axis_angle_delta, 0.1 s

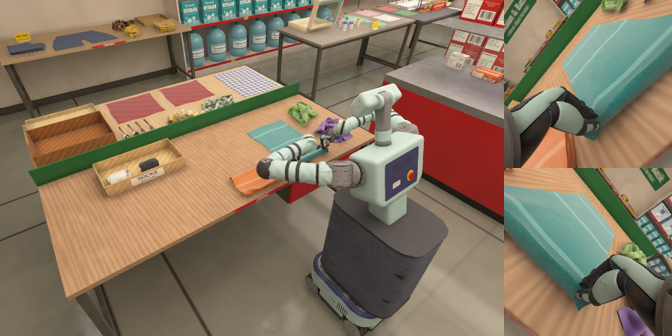R 495 -104 783, -6 0 -100, 100 1 -6, 0, tips 13 29 105, 18 41 105, 4 42 105. L 494 119 783, -5 0 -100, -100 -1 5, 0, tips 13 -31 105, 19 -43 106, 7 -44 105. Base. Camera -420 1055 1814, 63 -44 -64, -58 -82 0

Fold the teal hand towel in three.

right position: -1.1 0.0 1.8; rotation: 0.02 1.00 0.00 3.5; thumb: 0.4 3.4 -1.8; index: -0.3 -2.2 -1.3; middle: 0.0 -1.0 -0.6
left position: -1.2 0.0 1.8; rotation: 0.02 1.00 0.00 3.5; gripper: 0.0; thumb: 0.4 -3.5 -1.9; index: -0.4 2.5 -1.4; middle: -0.3 1.1 -0.6
base: 0.0 0.0 0.0
